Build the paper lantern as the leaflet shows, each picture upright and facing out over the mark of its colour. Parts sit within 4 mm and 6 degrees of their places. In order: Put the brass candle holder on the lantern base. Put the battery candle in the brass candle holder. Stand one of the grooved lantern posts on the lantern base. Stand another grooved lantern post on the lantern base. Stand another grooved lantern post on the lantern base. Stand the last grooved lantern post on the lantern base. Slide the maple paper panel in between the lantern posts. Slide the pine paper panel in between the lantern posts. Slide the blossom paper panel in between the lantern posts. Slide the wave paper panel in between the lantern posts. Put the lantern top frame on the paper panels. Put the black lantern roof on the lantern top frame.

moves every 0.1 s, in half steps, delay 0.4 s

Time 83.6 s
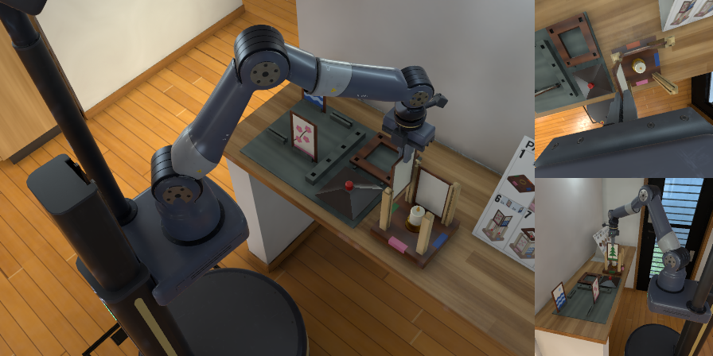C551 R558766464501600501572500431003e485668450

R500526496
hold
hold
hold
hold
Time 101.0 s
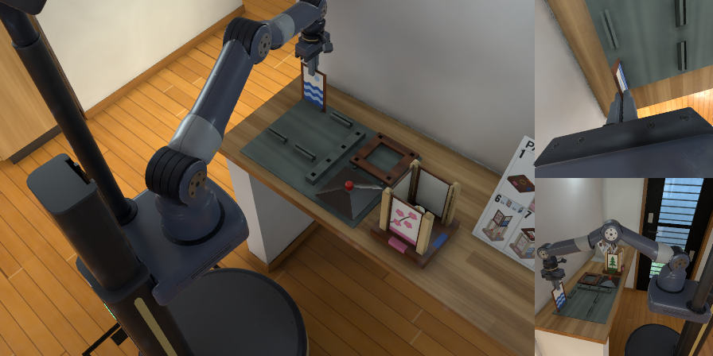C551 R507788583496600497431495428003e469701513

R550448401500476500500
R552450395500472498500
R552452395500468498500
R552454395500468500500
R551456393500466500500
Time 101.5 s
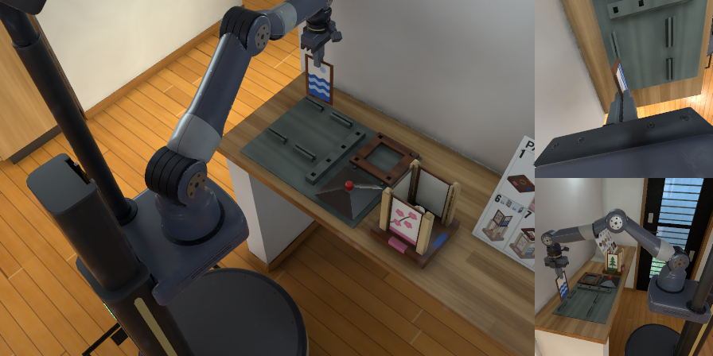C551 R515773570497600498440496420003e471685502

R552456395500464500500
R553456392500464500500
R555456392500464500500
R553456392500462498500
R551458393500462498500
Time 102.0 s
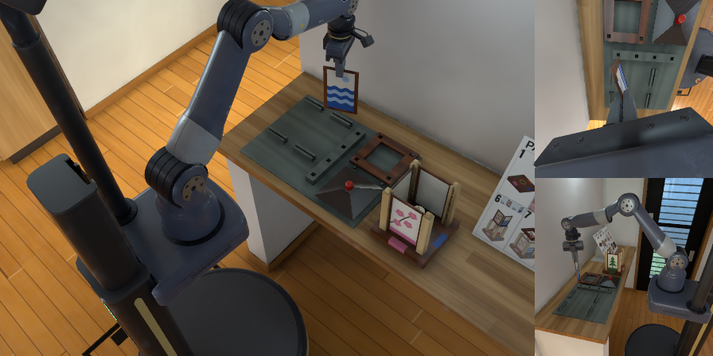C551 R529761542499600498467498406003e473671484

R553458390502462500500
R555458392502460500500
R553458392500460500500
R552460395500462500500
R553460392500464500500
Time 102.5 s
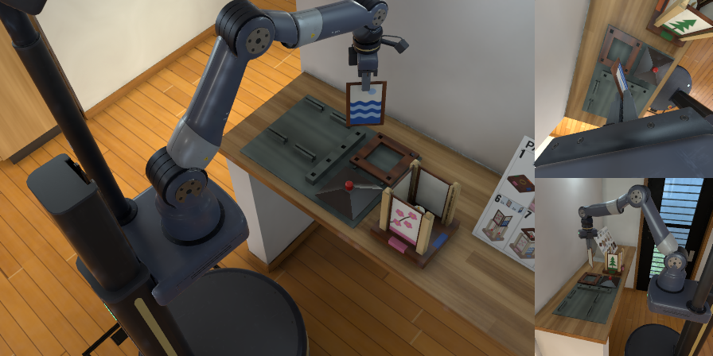C551 R543749513501600498502498400003e475665469

R553460392500466500500
R553464392500466500500
R555466390500466500500
R555468390500468500500
R555472390500470500500
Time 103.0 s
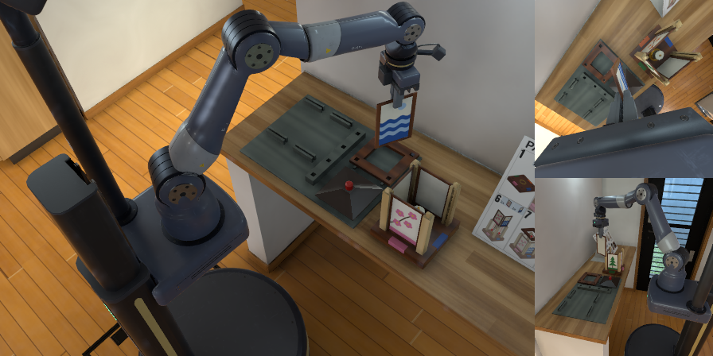C551 R558738485501600500537500407003e480664456

R552484397500474498500
R546502407500476498500
R532524434500482500500
R518542463500488500500
R507540486
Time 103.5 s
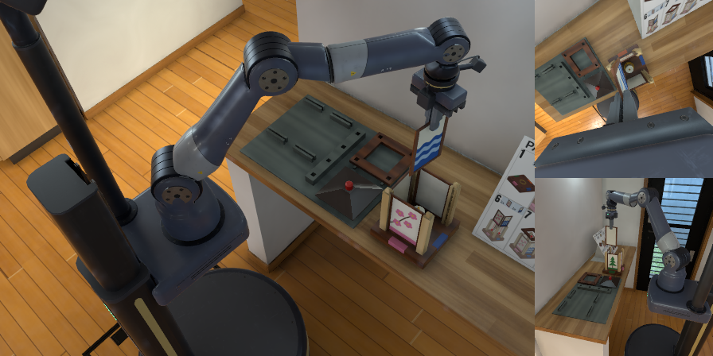C551 R573730456500600501563500422003e490672445

R502528494500498500500
R500516496
R500508496
hold
hold
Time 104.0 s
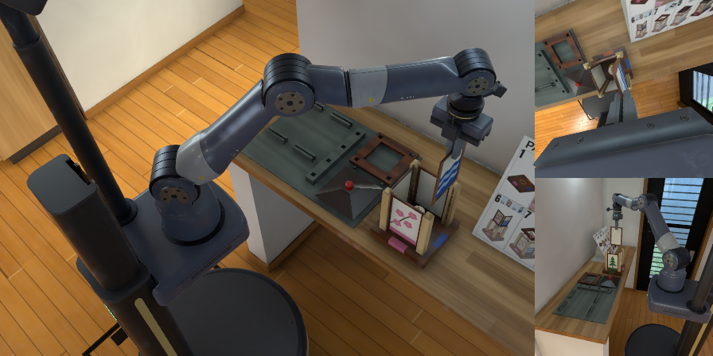C551 R579737444501600501572500430003e495677441

R500504496
R500508494
R500514494
R500518496
R500512498
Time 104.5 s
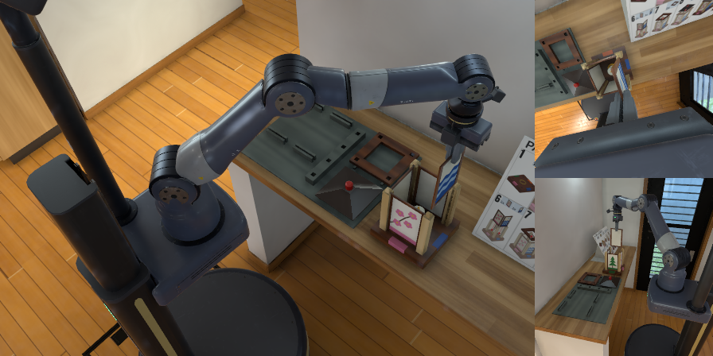C551 R579739444500600501572500430003e495677441

R500504498
hold
hold
hold
R502500496500498500500
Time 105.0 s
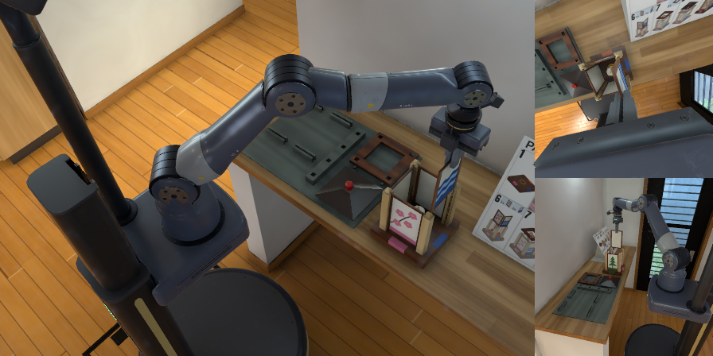C551 R579743443500600501572500430003e495677441

R502502496
R500506498
R500510498
R500510498
R500510496
R500510496
R500508496
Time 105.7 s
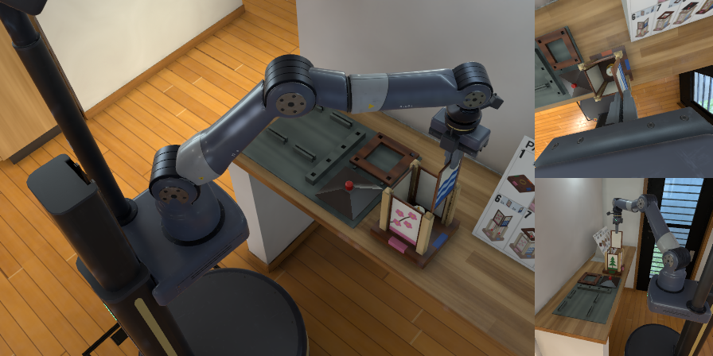C551 R579744444500600501572500431003e495677441

hold
hold
R500516498
R502538498
R502562498
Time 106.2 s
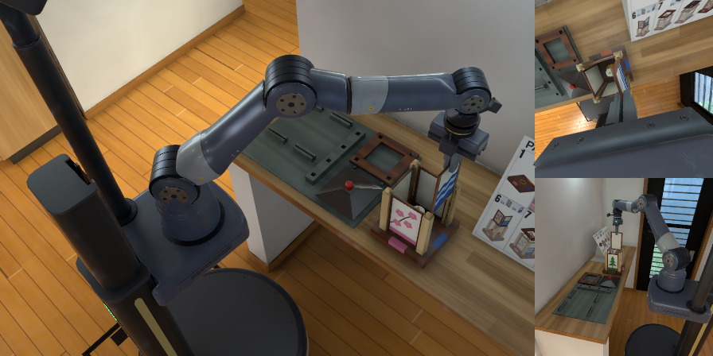C551 R579747443500600501572500431003e495677441

R500576498
R500586500
R502588500
R500590498
R500582498
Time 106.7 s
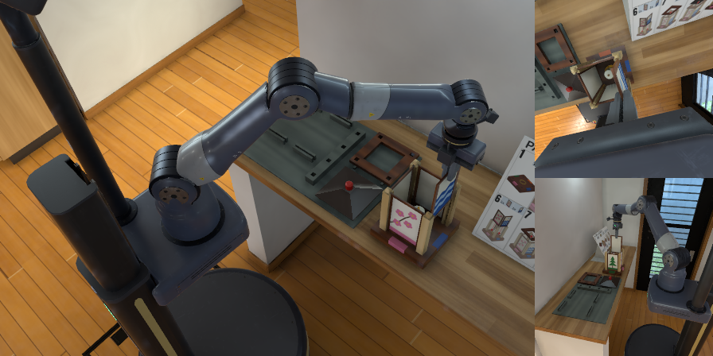C551 R579759444500600501572500431003e497680441

R500564498
R500546498500500500517
R500524498
hold
hold
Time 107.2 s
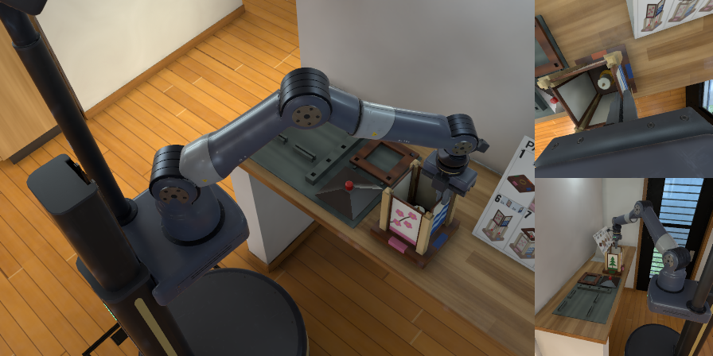C551 R579781444500600500572500431003e503687441

hold
hold
R502496498
R500478498
R500456498500500500532
R498430502
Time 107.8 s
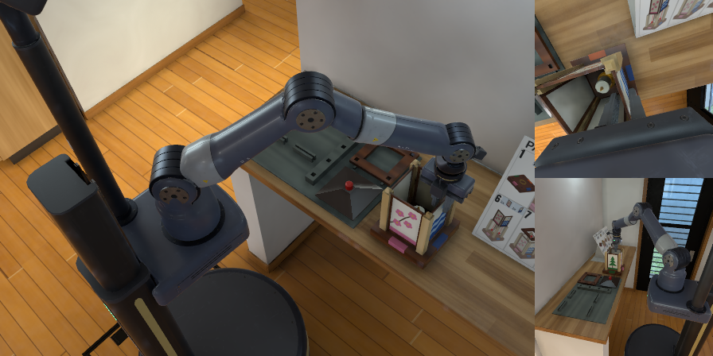C551 R579784444500600500572500431020e504688441

R497418514
R491434545
R485464577
R480494601
R475514616500502500500
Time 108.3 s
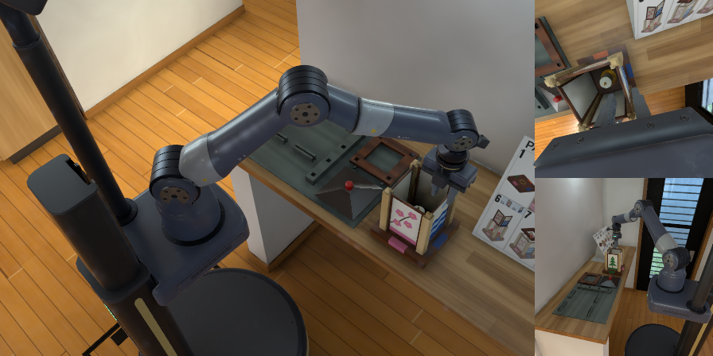C551 R579770446500600500572500431039e500683442

R475524620
R476530622
R475540620
R477550612
R482570597
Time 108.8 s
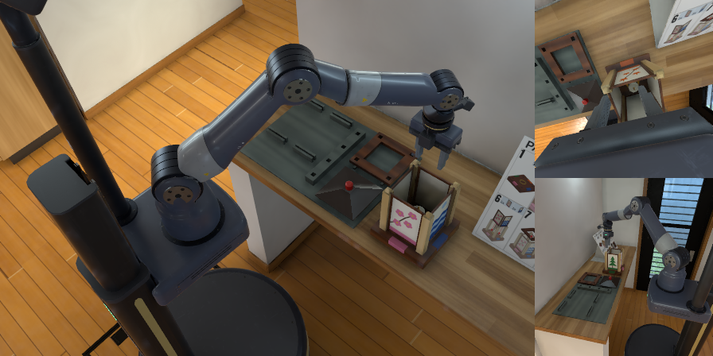C551 R573769474500600500572499430052e496680455

R485592579
R489610553
R494614528
R497604510
R498582502
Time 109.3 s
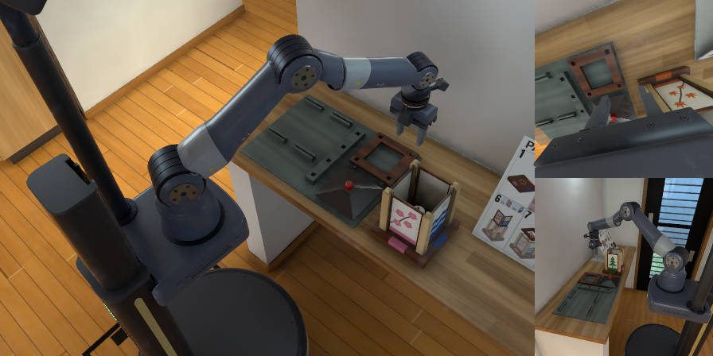C551 R568787503500600500572500430052e498690471

R500552498
R500534498
R500516498
R500506498
hold
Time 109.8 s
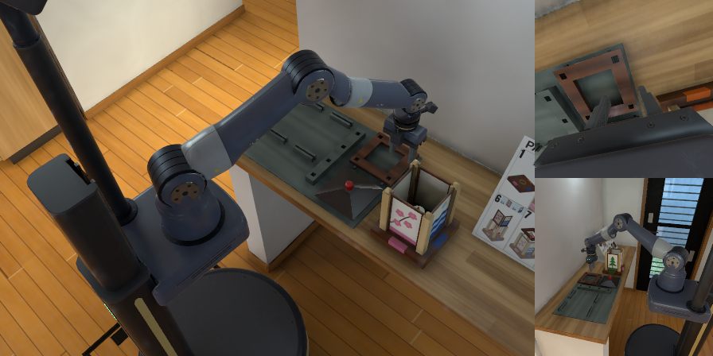C551 R567811507500600500572500430052e504704476

R500500496
hold
hold
R500508496
R500518496
R502528496
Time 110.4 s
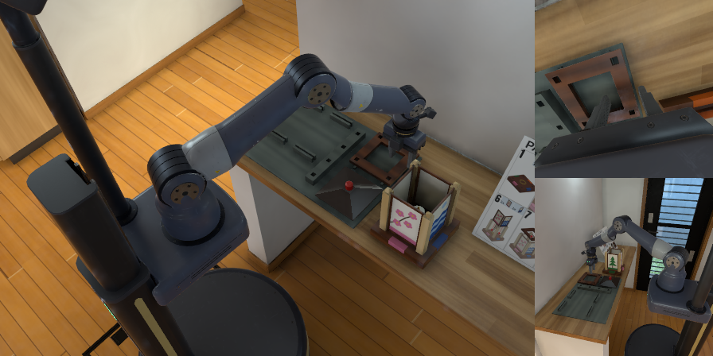C551 R567814507500600500572500430052e504706476

R502530496
R500528496
R500522496
R500512496
hold
R500498498
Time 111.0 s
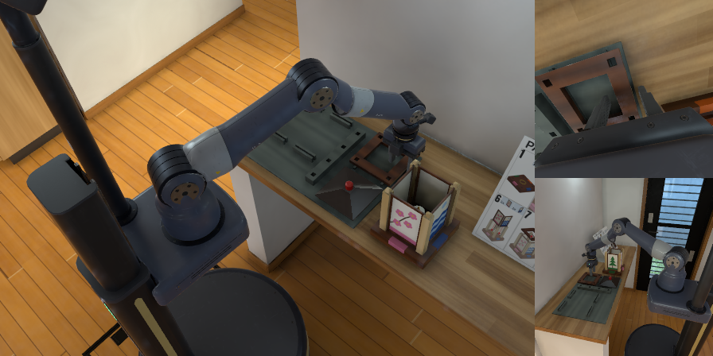C551 R567820507500600500572500430052e506711477

R500498498502500502460
R500498498500500502460
R500498498500500500460
R500500498500500500460
hold
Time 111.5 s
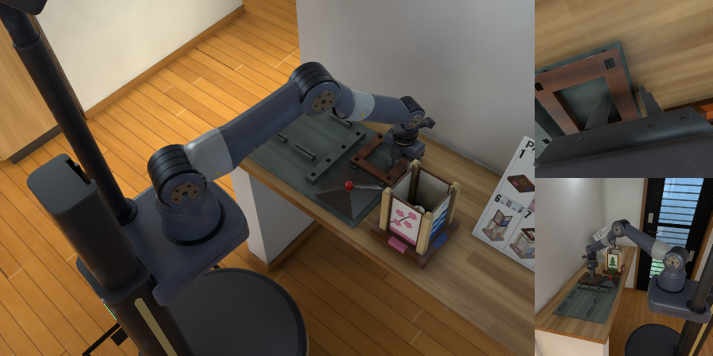C551 R567823507500600501572501430049e506712477

hold
hold
hold
R500480498
R500456498
R500426496
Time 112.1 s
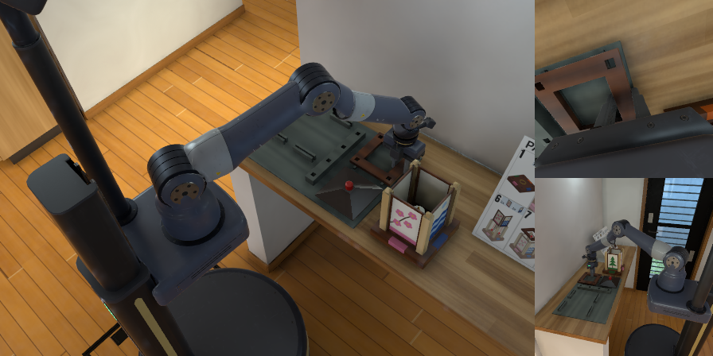C551 R567823507500600500572501430029e506712477

R500404494
R501386490
R501380484
R504384470
R507386455
R512398437
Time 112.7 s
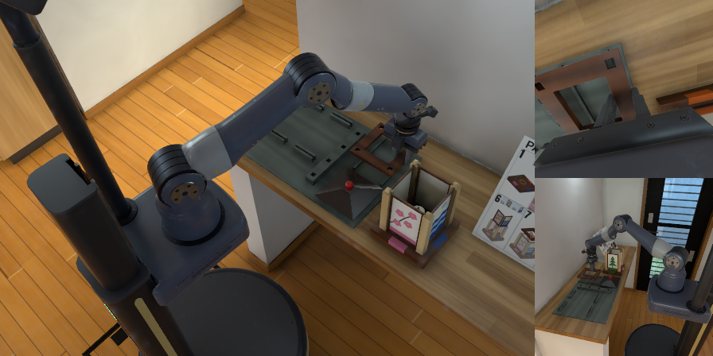C551 R567805506500600500572500430029e502698474

R515412419
R518430403
R521444392
R521458388500500500500
R521464384
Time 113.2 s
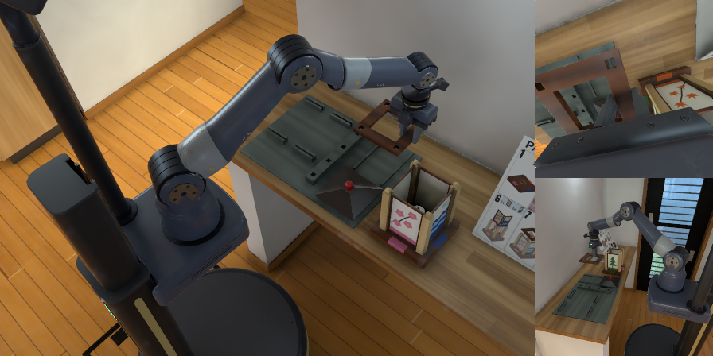C551 R569776495500600500572500430029e496683464

R523468380
R523476384
R520498399
R515518417
R509540449
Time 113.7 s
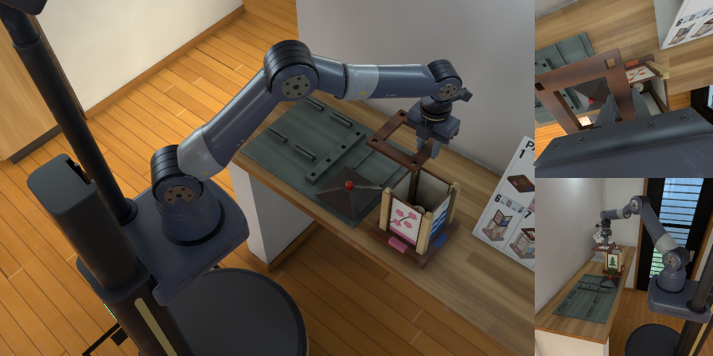C551 R575763465500600501572500430029e496678449

R504552476
R501546490
R500528496
R500516498
hold
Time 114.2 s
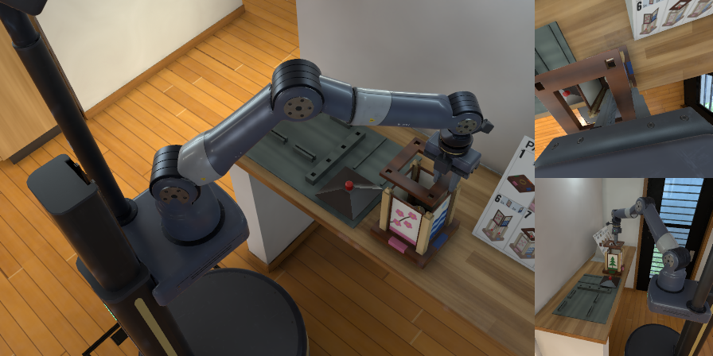C551 R579767444500600500572500430029e500683441

R502502498502500500500
hold
R500498496
hold
hold
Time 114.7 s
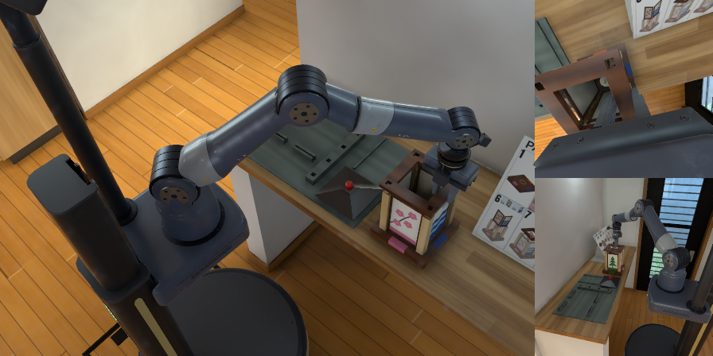C551 R579773444500600500572500430029e501684441

hold
R500500498
R502504498
R502508498
R500508496
R500510496
R500510498
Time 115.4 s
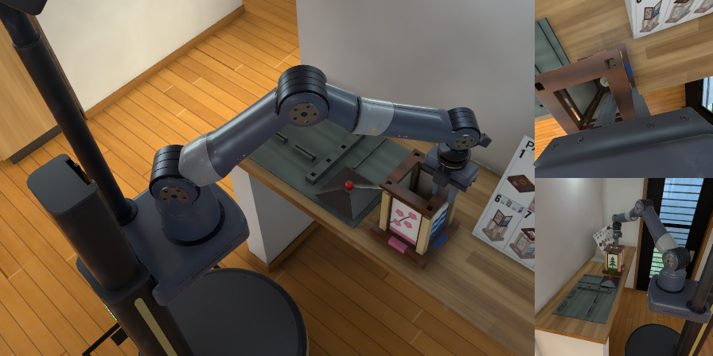C551 R579773444500600501572500430029e501684441

R500510498
R500510498
R500510496
R500508496
R500504498
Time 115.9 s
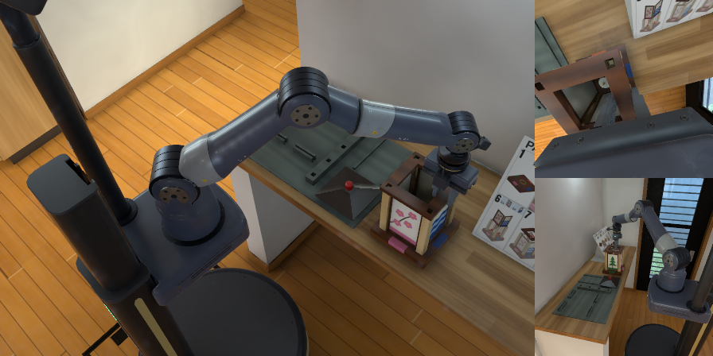C551 R579776444500600501572501430029e502685441

hold
R500500498
hold
R500500498500500498517
hold
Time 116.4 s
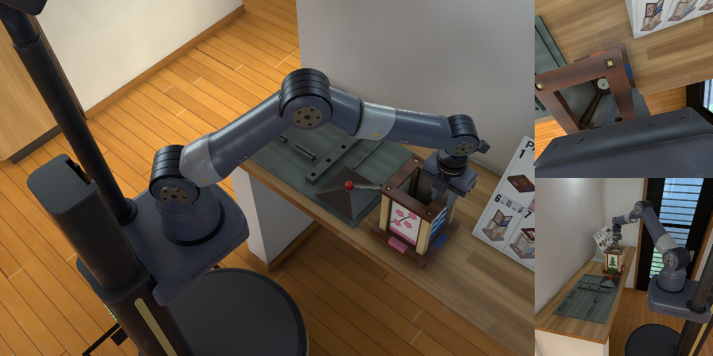C551 R579778444500600500572500430029e502686441

hold
R502502496502500500500
hold
hold
hold
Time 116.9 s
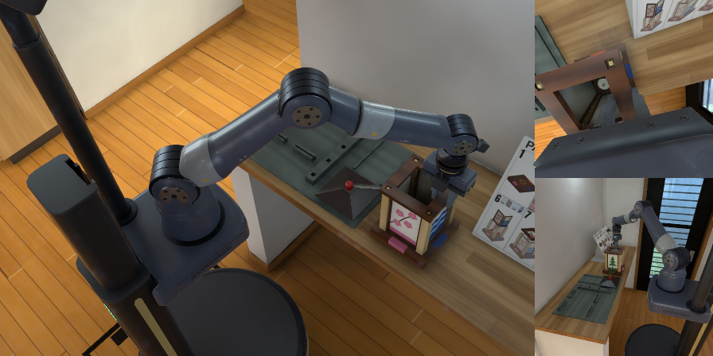C551 R579778444500600500572500430030e502686441

R500498498
R500492498
R500474498
R496458500500500500497
R483452509
R464456526
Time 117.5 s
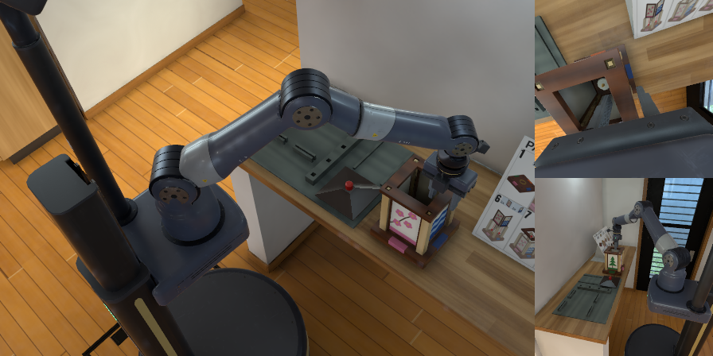C551 R579778444500600501572500430046e502686441

R439472550
R418488565
R406496572
R404502574
R405506578
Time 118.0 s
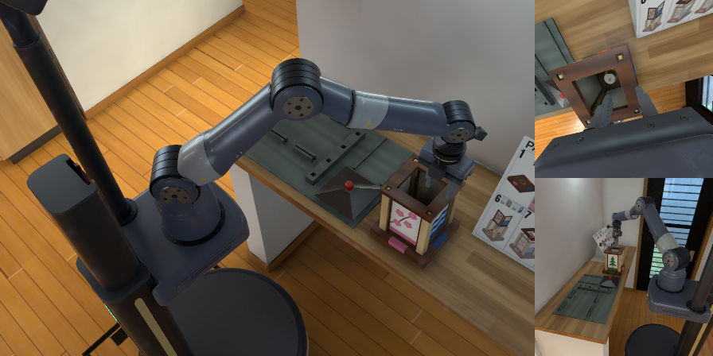C551 R574768448501600501572500430043e494676444

R405510576
R406520574
R414538569
R427562559
R445586544
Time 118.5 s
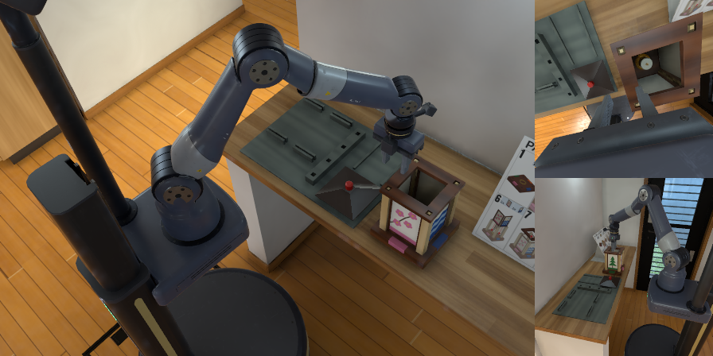C551 R548768470501600500572500430043e478662453

R464606526
R483606513
R494590504
R498566500
R500542498
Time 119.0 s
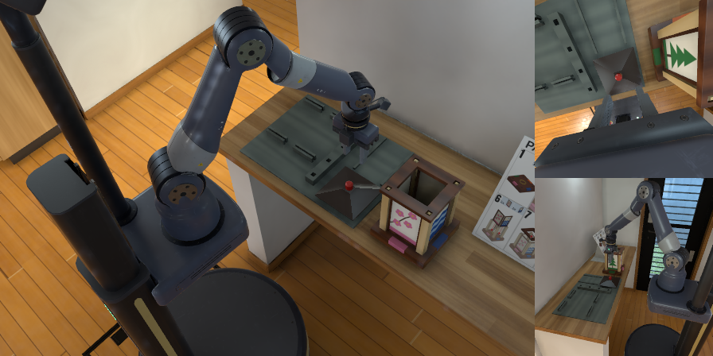C551 R528785486500600500572500430043e478665463

R500524498500500498500
R500512496
hold
hold
R500500498
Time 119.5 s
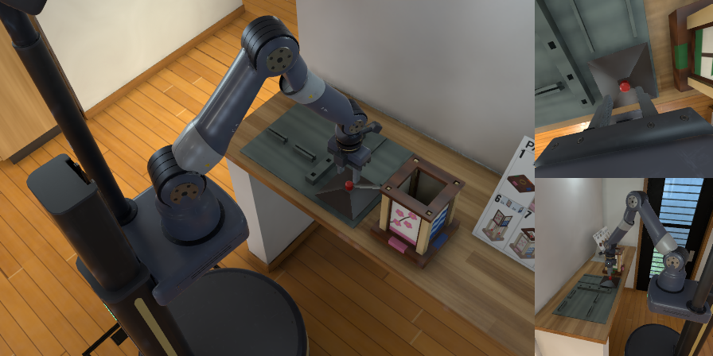C551 R527804487500600501572500430043e487674467

hold
hold
R502508498
R502518496
R502528496
R502534496502500502500
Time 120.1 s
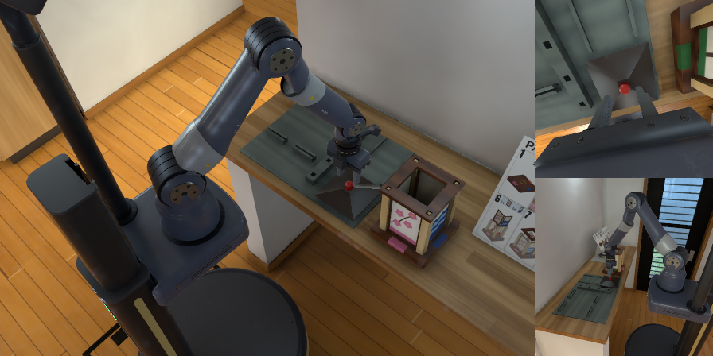C551 R527806487501600500572500430043e487674467

R502532498
R502522498500500500500
R500512498
hold
hold
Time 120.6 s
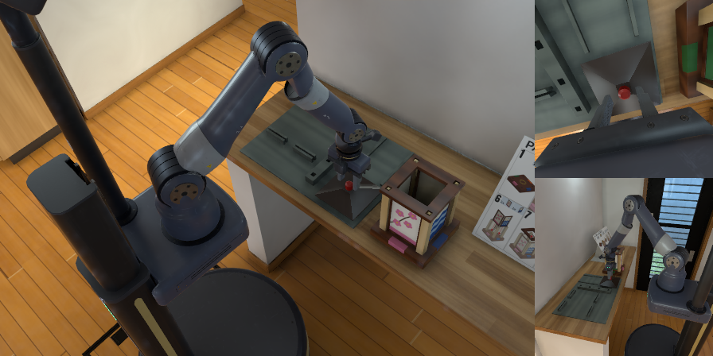C551 R527812487500600501572501430043e492680469

R500498498500500500460
R500498498500500500460
R500498498500500500460
hold
hold
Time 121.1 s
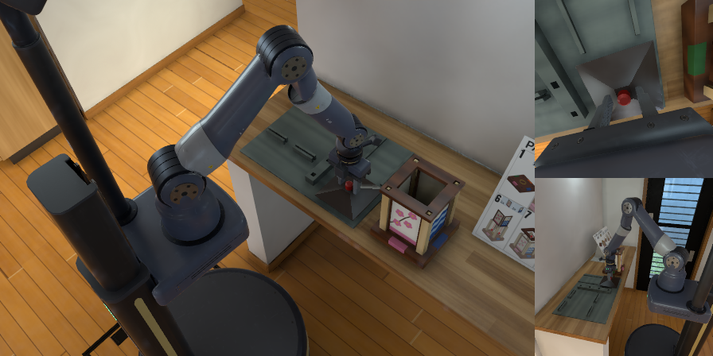C551 R527815487500600501572500431043e492681469

hold
hold
hold
hold
hold
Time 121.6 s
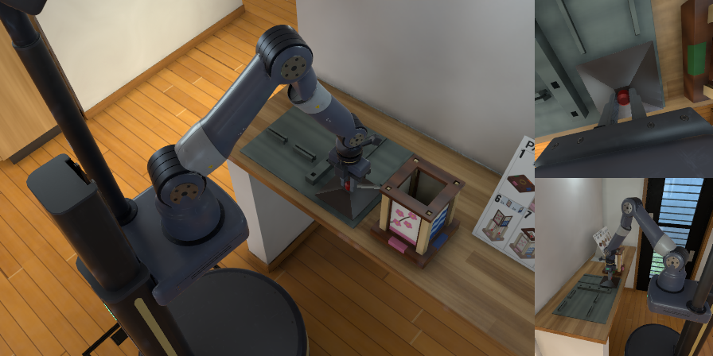C551 R527815487500600500572500430021e492681469

R500482496
R500458496
R502428496
R502406496
R504390494
R507384492
R517384485
R527388476
R544398463
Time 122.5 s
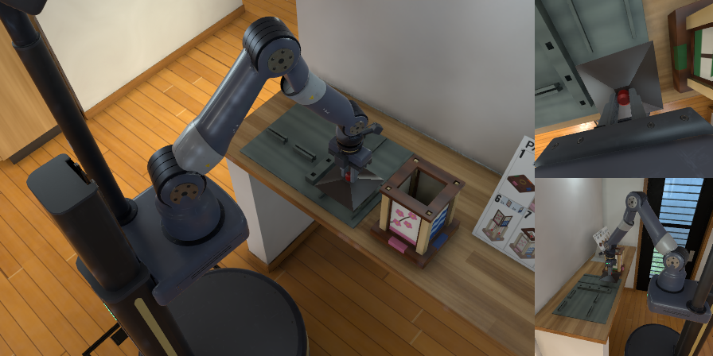C551 R528798487500600501572500430021e481668464

R561412452
R576432441
R586450433
R592466428
R594472428
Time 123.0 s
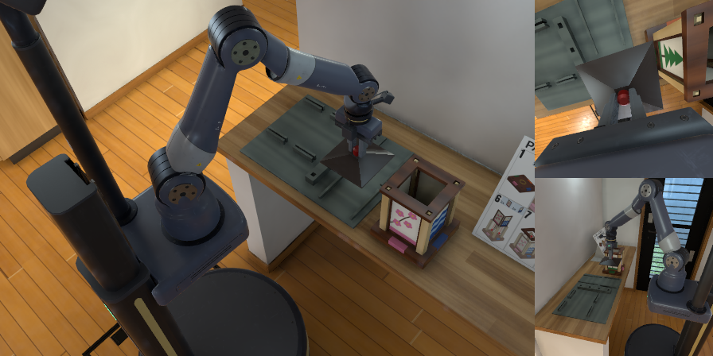C551 R535768480500600501572500431021e472659455

R586482433
R578490437
R555510454
R532526474
R513530487
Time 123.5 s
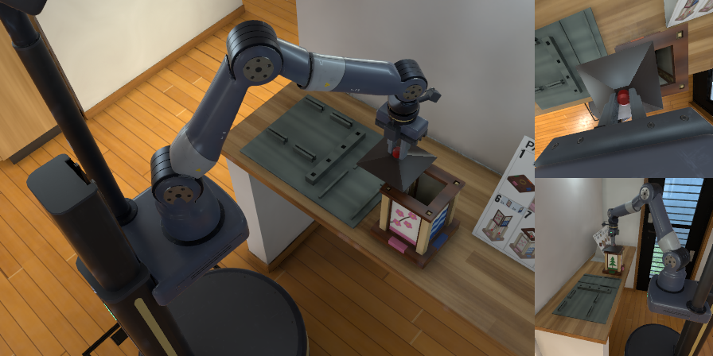C551 R559757463500600501572501431021e484666448

R504524496
R500514498
R500506498
R500502498
hold
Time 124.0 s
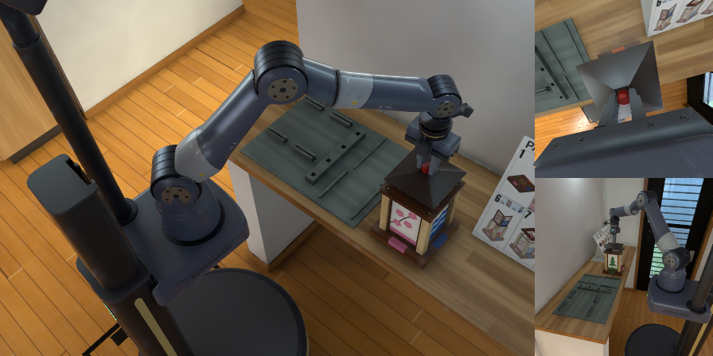C551 R570761455500600500572500431021e491673446

hold
hold
R498500496
R494504494
R494506492
